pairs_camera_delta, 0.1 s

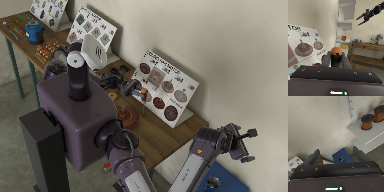R 373 176 1109, 63 16 76, 29 86 -42, 110. L 1 -15 1646, 87 32 -38, -50 55 -67, 32. Base. Camera 1266, 9 -74 -67

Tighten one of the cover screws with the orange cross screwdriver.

R: position x=+0 y=+0 z=+0 | L: position x=+0 y=+3 z=+3 rotation rx=-0.1 ry=+0.0 rz=+0.0 grip=-3 | base forward=+0 left=+0 turn_left=+0.0
